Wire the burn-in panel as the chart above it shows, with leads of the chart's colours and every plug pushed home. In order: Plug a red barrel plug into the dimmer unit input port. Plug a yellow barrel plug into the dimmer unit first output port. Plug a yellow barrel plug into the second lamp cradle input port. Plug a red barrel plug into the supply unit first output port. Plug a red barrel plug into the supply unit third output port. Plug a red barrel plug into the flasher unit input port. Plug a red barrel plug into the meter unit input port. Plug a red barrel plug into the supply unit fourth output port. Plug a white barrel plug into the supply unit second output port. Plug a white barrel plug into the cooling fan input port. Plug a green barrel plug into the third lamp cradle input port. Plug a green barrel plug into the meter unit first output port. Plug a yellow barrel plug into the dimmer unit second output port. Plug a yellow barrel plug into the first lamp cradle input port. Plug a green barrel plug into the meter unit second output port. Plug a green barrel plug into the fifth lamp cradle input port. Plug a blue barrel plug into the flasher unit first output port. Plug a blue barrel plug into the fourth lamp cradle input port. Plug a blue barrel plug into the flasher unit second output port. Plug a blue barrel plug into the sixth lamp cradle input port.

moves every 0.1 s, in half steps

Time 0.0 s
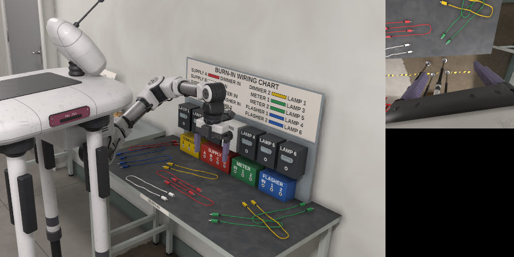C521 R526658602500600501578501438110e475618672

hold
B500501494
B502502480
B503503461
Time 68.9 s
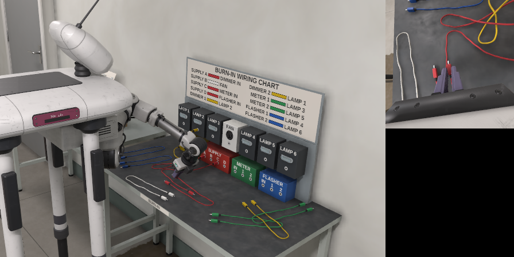C521 R494722690462582544575499566010e439641696

R562408482502542501500e520444483
R592412475500558500500e537448478
R611424468500568500500e546458479
R617440460499572502500e551472480
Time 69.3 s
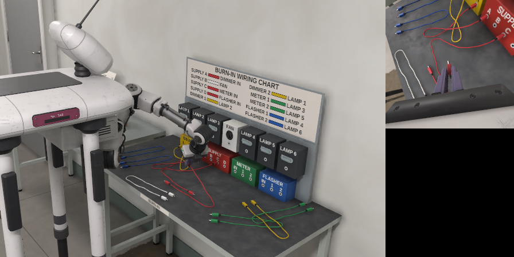C521 R510705685480581555594500535010e445631692

R622460454500574500500e554484483
R625480445500574500500e555494484
R625498438500574500500e559530495
R623510431500574500500e557550501
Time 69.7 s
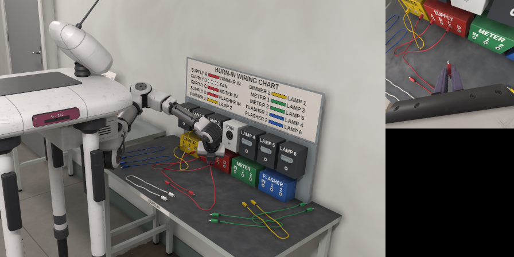C521 R535699675509581558599501484010e457631689

R616530428498572499500e557554498
R610552425500570497500e556546492
R603574430498564499500e556550490
R602584442498558499500e556556487
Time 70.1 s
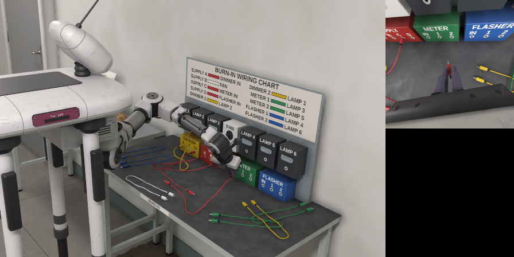C521 R557708661534581547580501440010e469641688

R596576473498544499500e547556488
R588556517498524499500e535544490
R572536542498508499500e521530494
R553522545e515520494
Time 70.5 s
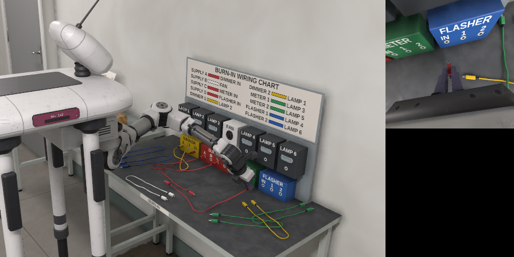C521 R575720661543581539566500425010e477649685

R531512531
R513506516
hold
R500502500500500500500
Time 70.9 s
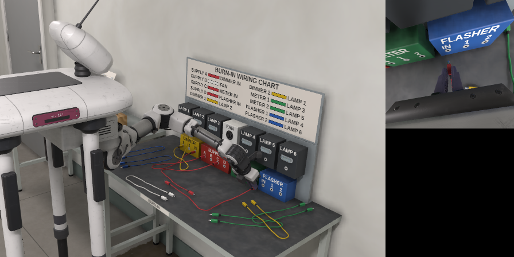C521 R579721665544581539566500425010e478651685

R500502500
R503502503
R515502507
R528504513
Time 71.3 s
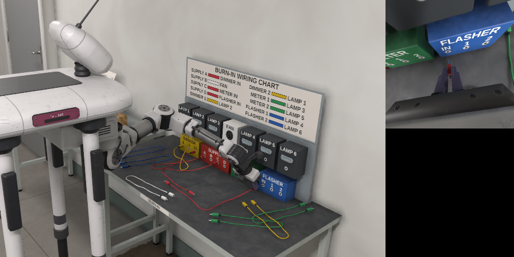C521 R581721666544581539566500425010e478652685

R531504516
R524502518
R520500517
R520500520
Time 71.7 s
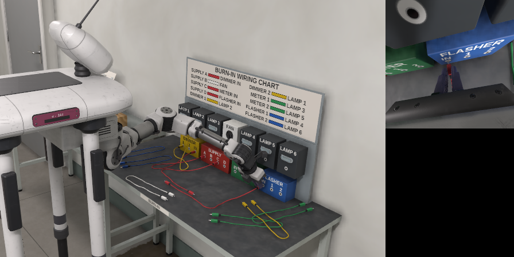C521 R586722669543581539566500425010e481653683

R523500519e512500492
R526502522e512500492
R524502521
hold
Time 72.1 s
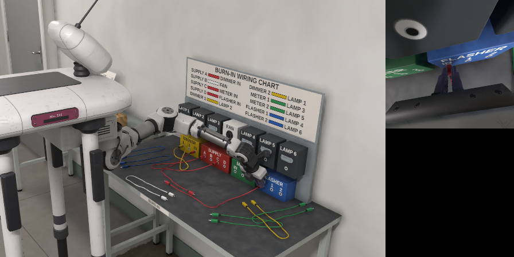C521 R588722671541583538566501425010e483653682

R514500512
R508500506
hold
R508500506
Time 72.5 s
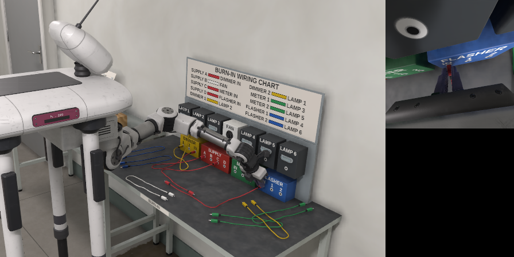C521 R588722671542582538566500425010e482653682

hold
hold
R500502500500500500500
hold
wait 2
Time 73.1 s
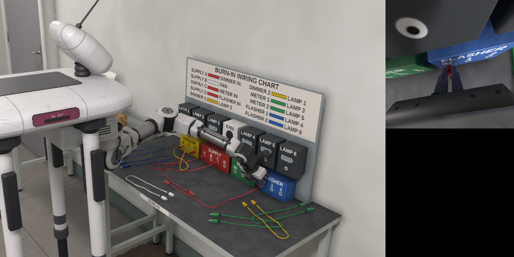C521 R588722671542582538566500425010e482654683

R502502501500500500514
hold
hold
hold
hold
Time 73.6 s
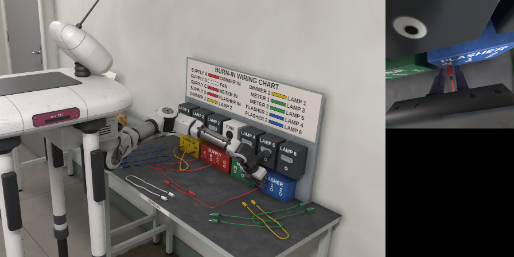C521 R588722671542582538566500425024e482654682

hold
R495494496501500498500
R484480484503500497500
R466464469
R443458449e471460512
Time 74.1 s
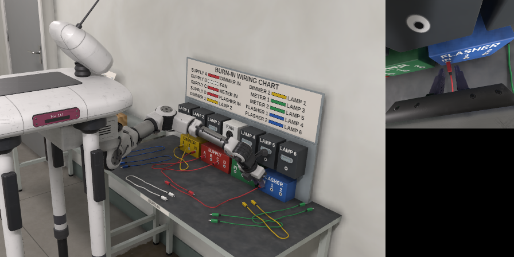C521 R585719668544581539566500425024e480652683

R423458440500504500500e464456514
R408462435500514500500e448458521
R405468451499530502500e422468534
R412480480499550502500e393478543
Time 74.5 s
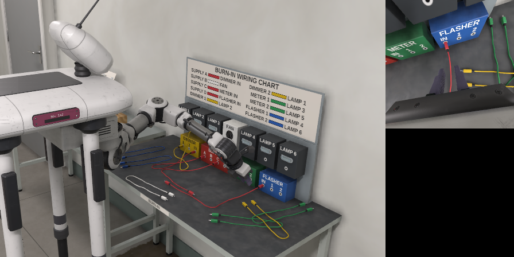C521 R568711656548581534559500419024e470643688

R421492507499564502500e370488545
R424500519499572502500e357494539
R421502519499574502500e353496528
R415500517499574502500e355496516
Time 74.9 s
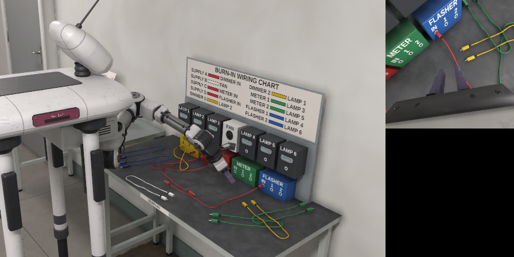C521 R552710658557582509516500401024e443641696

R409500518499572502500e366498504
R406500518499570502500
R404502518498568499500e376558498
R395504519497570500500e378602496
